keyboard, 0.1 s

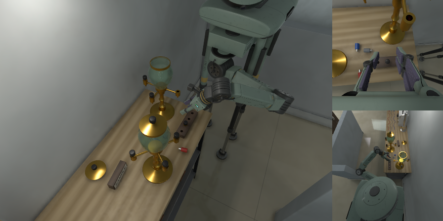R 84 763 667, -48 82 33, 54 -2 84, 43. Base. Camera 922, -1 76 65, 100 1 0

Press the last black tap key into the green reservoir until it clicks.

> d1 f16 k1 q1 l1 x3
